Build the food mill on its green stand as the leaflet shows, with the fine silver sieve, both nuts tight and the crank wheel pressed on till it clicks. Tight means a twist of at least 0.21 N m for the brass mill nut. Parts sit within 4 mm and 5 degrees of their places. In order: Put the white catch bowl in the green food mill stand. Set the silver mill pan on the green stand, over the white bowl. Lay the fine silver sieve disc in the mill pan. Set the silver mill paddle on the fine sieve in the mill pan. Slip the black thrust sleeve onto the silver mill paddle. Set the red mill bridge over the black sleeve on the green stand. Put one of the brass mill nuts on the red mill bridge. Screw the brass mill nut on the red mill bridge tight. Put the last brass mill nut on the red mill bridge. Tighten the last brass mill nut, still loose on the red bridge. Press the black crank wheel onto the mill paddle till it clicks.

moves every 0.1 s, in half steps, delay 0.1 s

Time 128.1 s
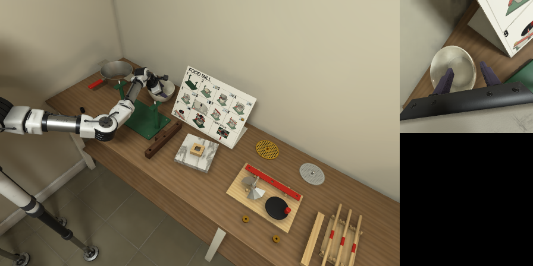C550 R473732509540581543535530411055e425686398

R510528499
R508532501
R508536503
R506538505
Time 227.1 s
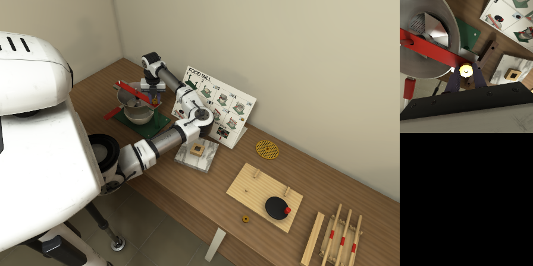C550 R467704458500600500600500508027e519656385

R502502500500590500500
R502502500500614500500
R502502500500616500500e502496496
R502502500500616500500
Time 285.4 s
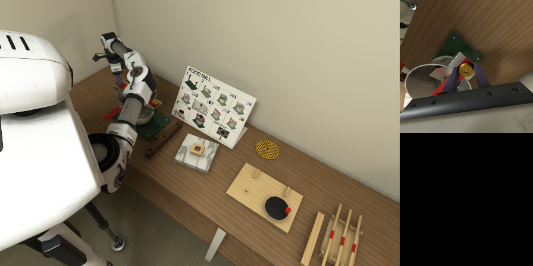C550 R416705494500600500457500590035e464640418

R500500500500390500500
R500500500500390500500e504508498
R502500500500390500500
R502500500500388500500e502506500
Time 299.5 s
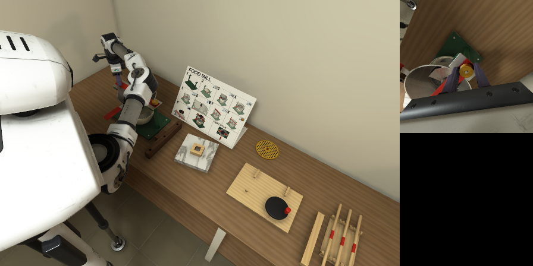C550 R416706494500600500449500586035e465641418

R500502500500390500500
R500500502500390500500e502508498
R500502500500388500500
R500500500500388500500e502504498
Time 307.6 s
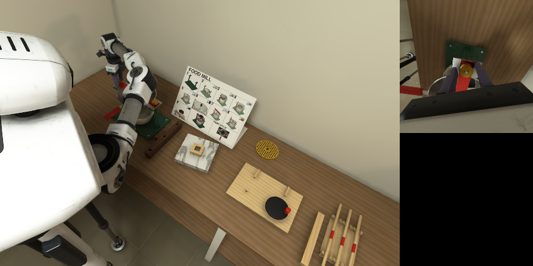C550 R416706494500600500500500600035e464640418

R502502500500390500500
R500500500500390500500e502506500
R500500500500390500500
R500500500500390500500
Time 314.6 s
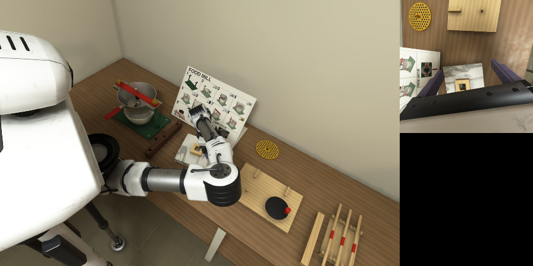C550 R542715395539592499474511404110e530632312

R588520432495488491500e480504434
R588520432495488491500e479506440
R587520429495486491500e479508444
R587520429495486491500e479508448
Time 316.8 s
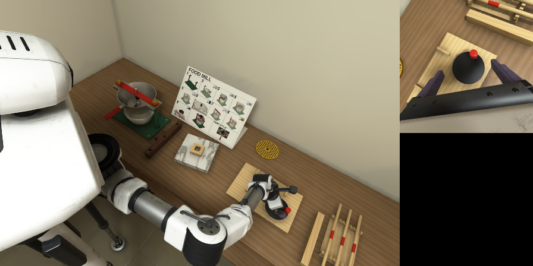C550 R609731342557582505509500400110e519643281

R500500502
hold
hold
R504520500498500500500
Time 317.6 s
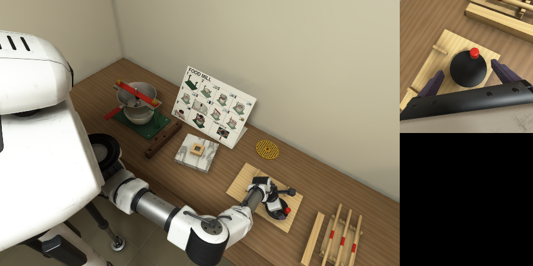C550 R611740342557582505509499400110e522650283

R508540501
R508536501
R506534501
R504520500
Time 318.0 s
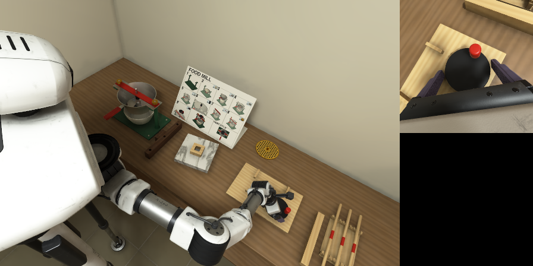C550 R613748343557582505509499400110e523656284

R502508500
hold
R500500500500500500460
R500500500500500500460
R500500500500500500460
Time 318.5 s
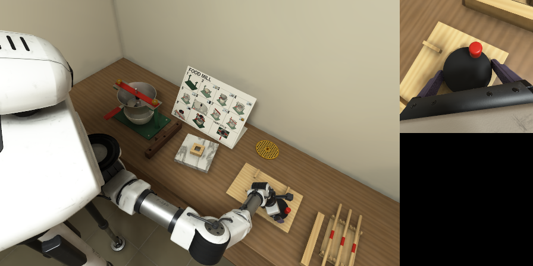C550 R613749343557582505509499400110e523656285

hold
R500498500500500500460
R500498500500500500490
R500498500500500500490
R500500500500500500490
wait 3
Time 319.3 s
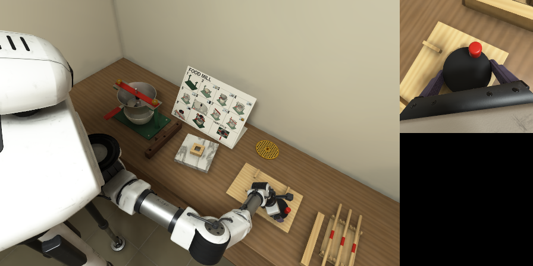C550 R613749343557582505509499400102e523656285

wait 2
R500476500
R500452500e496462498
R504430500e494444499
R508418501e494444501
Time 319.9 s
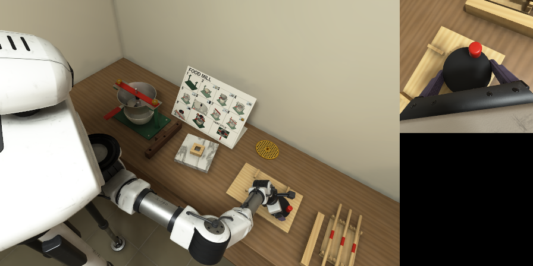C550 R613743343557582505509499400102e523653284

R520406502
R528398503
R532396503
R532396503e497454514
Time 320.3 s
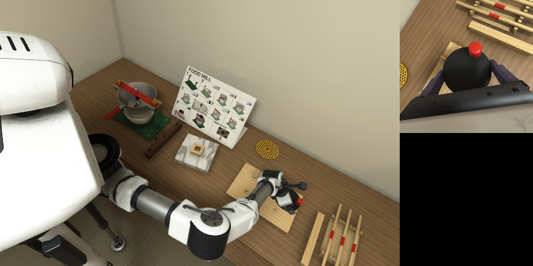C550 R618721343557582505509499400102e521640285

R532398503e497456516
R530402503e499464516
R524420502e499476512
R518444500e499482510
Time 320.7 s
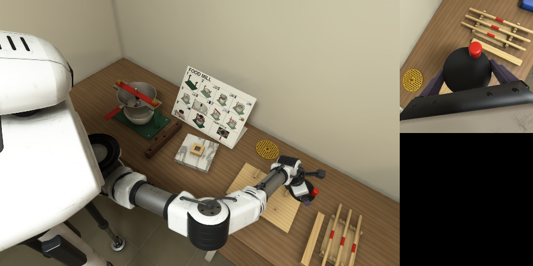C550 R624703344557582505509499400102e521633288

R510470501
hold
hold
hold
hold
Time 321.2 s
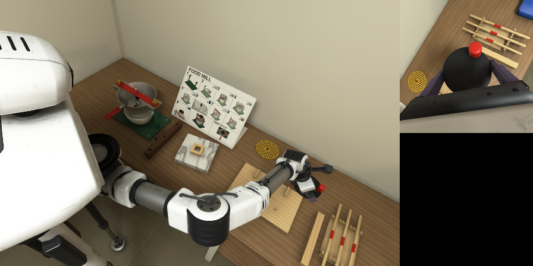C550 R625698344557582505509499400102e520631289

R500500498
hold
R500500498
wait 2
B499501501
B498504503
B496508505
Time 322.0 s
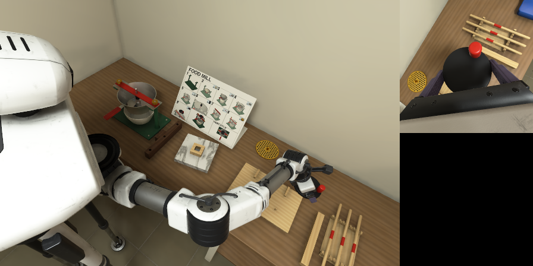C550 R625698344557582505510499400102e520631290

B494513508
B492517511
B490522515
B488526517
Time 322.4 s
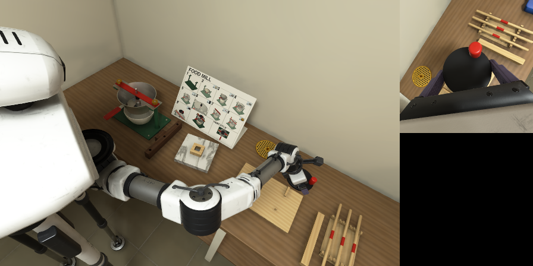C550 R618698355557582507513499401102e514631297

B485530519
B484533521
B482536524
B481538526
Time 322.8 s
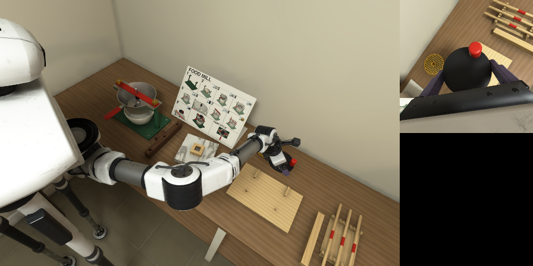C550 R602698377556582510518499402102e502631313

B480540527
B479543528
B478544529
B478545530
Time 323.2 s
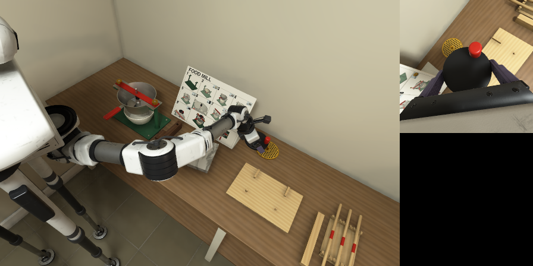C550 R579698404555582514526499404102e484631332

B478546530
B477546530
B477546530
B478545529
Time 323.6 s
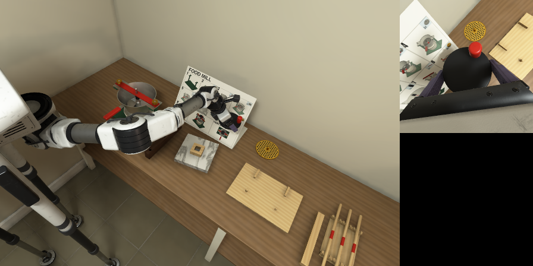C550 R551698431554582519534499406102e464631351

B479544528
B479542528
B480539527
B481537525
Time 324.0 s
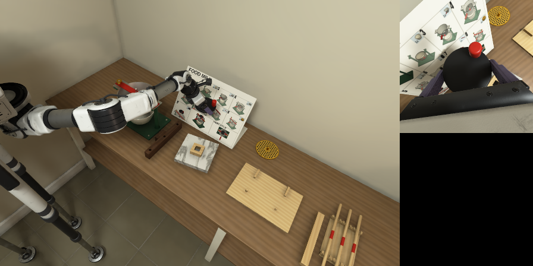C550 R524698454552582523542499409102e443631367

B483534522
B485531520
B487528518
B489524516
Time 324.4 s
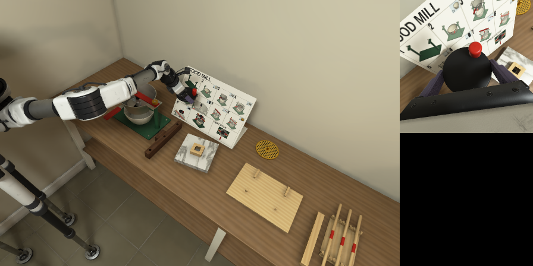C550 R502698469551582526547499412102e427631378

B491520513
B493515510
B495511507
B497506504
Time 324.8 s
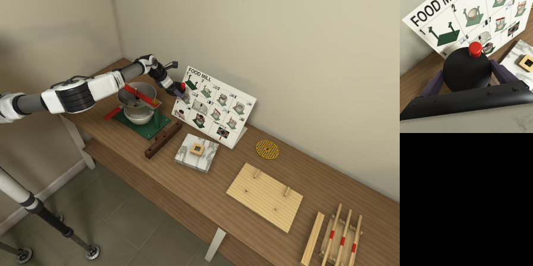C550 R491698476550582528550499413102e418631383

hold
hold
hold
hold
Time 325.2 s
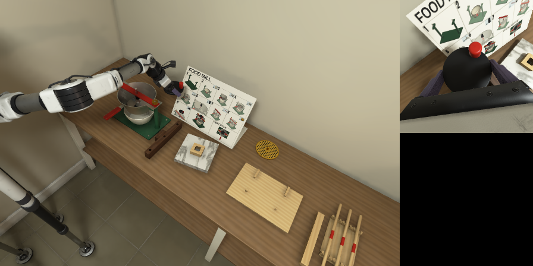C550 R490698477550582528550499413102e418631383

hold
R480492498500504500500e501500494
R460484498500510500500e499500486
R436476498500518502500e500504482
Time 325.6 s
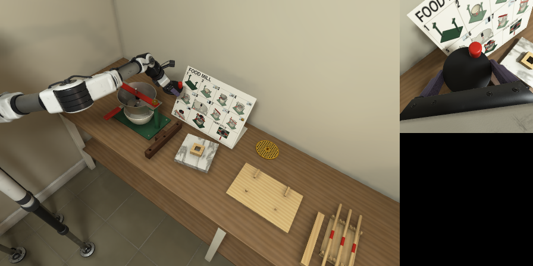C550 R486696477551582527547499412102e417631382

R420474497500522502500e500506482
R408480498500524502500e499502488
R406486498498526500500e501504494
R402492499498526500500e504508504
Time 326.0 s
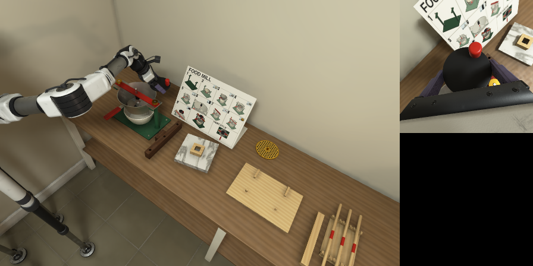C550 R469692476554582518532500405102e417632379

R402498499500526500500e501498512
R404500497500526500500e500494518
R410500496500524500500e506512523
R428502498500518500500e506514521
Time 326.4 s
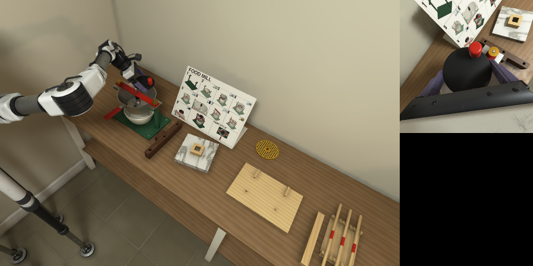C550 R449691476557582508515500401102e418632381

R450502500500514500500e504506520
R472500499
hold
R498502500
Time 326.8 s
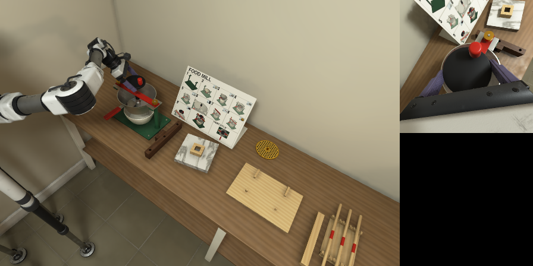C550 R442691475557582505509500400102e418633384

hold
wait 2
R500500500
R500506502
R500510502
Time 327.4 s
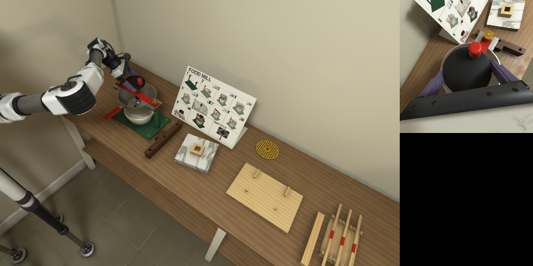C550 R442692476557582505509500400102e419633384

R502512502
R502510500
R500510500
R500510500
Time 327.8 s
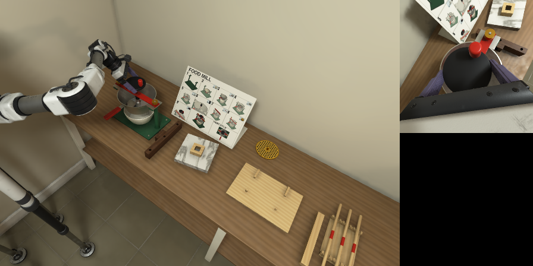C550 R443694476557582505509500400102e419635384

R500512500
R500512500
R498510500
R498510500
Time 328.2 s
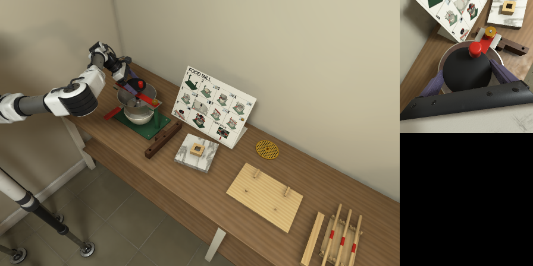C550 R443697476557582505509500400102e419636384

R500510500
R500510500
R500510500
R500512500
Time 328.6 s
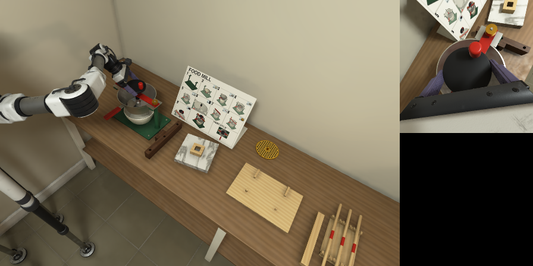C550 R443699476557582505509500400102e420637384

R500510500
R500508500
hold
R500504502500500500500
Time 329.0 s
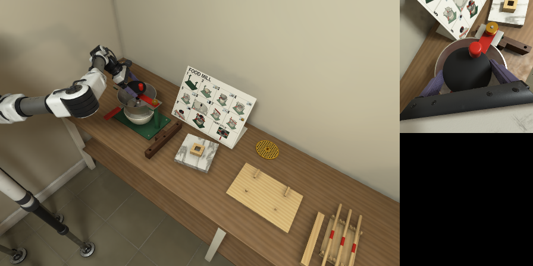C550 R443700476557582504509499400102e420638385

hold
hold
R500502500
R500500500
R500498500
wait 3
R500496502
hold
R500496500
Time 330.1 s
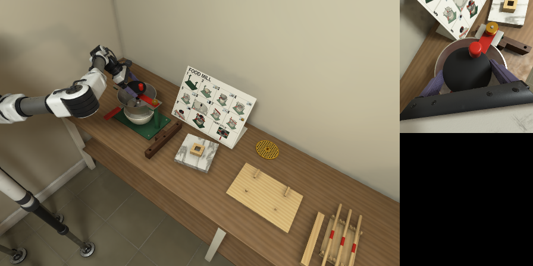C550 R443700476557582504509499400102e420638385

hold
R500496500
hold
R500498500500500500514
hold
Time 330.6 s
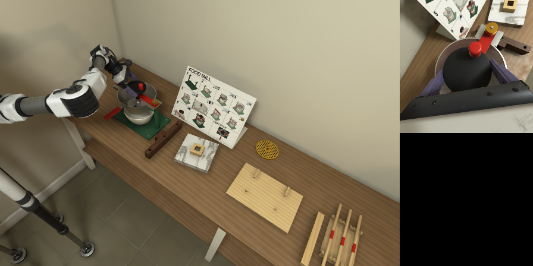C550 R443700476557582504509499400102e420638385

hold
hold
hold
hold
hold
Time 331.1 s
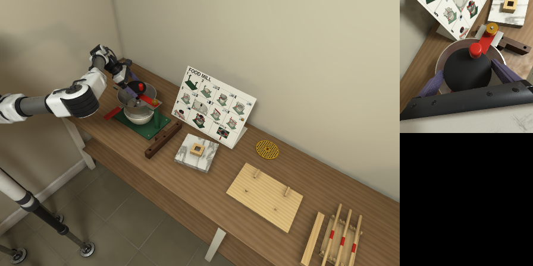C550 R443700476557582505509499400110e420638385

hold
R500502500
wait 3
R500482500
R498460500
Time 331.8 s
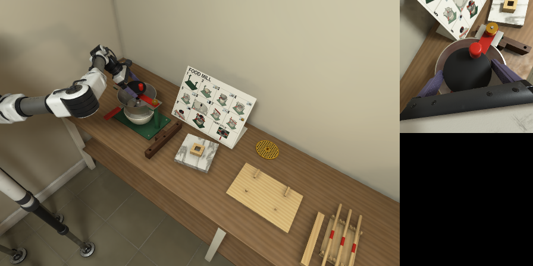C550 R443700476557582504509499400110e420638385

R494436495e489464493
R489424491e485456489
R480416482e482452480
R470416477e488474477
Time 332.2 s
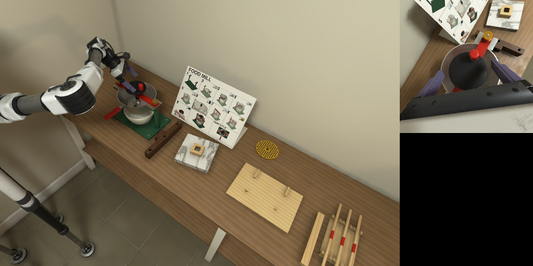C550 R442689475557582505509499400110e418632383

R466420473e496496478
R468428475
R476442480
R483458484
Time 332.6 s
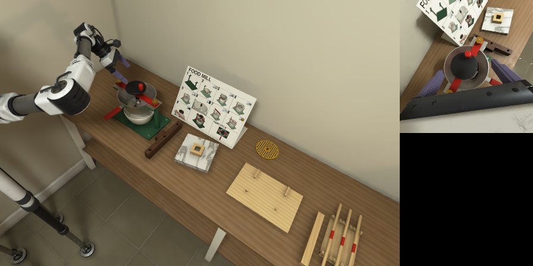C550 R435672470557582505509500400110e416628378

R491478491
hold
hold
hold
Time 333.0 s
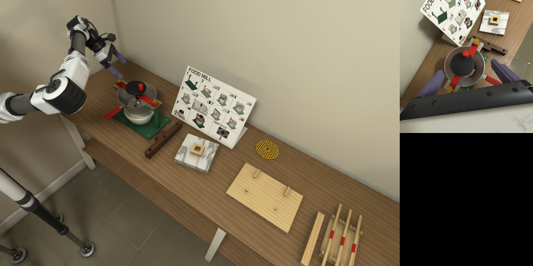C550 R433666468557582505509500400110e415626377

hold
hold
hold
hold
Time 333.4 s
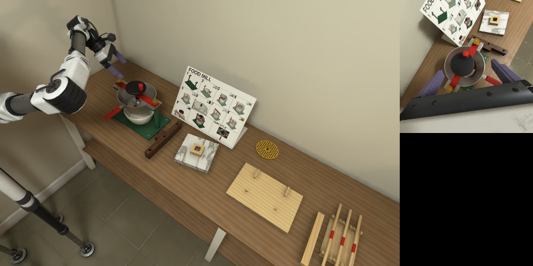C550 R433666468557582505509499400110e415626377

hold
hold
hold
hold
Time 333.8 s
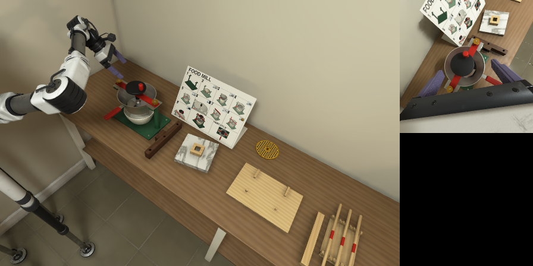C550 R433666468557582504509499400110e415626377

done
